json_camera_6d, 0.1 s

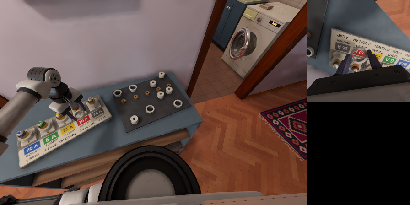R -355 53 582, 1 60 80, -40 73 -55, 50. Base. Camera 1419, 0 -60 -80
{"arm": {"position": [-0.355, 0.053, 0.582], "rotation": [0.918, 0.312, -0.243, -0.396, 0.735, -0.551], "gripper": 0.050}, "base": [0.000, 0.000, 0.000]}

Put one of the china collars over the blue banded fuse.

{"arm": {"position": [-0.412, 0.067, 0.572], "rotation": [0.919, 0.315, -0.239, -0.395, 0.733, -0.553], "gripper": 0.042}, "base": [0.000, 0.000, 0.000]}
